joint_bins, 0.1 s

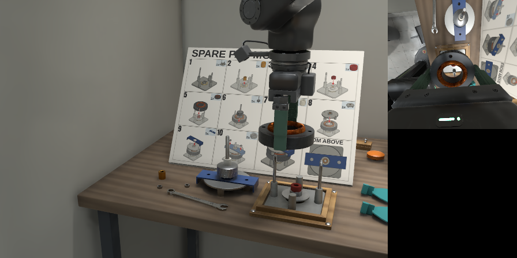R joints -59 18 104 0 58 -31, 302 280 143, 0 0 -100, 100 1 0, 99. Torso joints 435. Base. Camera -423 157 383, 88 37 -30, 38 -92 -2

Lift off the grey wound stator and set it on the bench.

121 135 119 128 130 135 207 128 128 128 128
